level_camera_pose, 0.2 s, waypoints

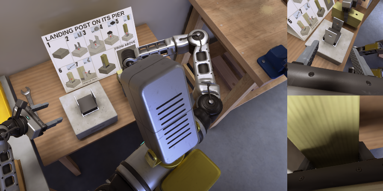R 32 1092 548, 13 97 -23, 87 0 49, 70. L -268 892 345, 55 60 58, 72 1 -69, 71. Base. Camera 1914, 7 90 43, 100 -7 0
R508773387513597477587500549070 L433723336555560558572501431071 B500500500

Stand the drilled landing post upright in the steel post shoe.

R508771387513597477587500549060 L430718331553558562576500435071
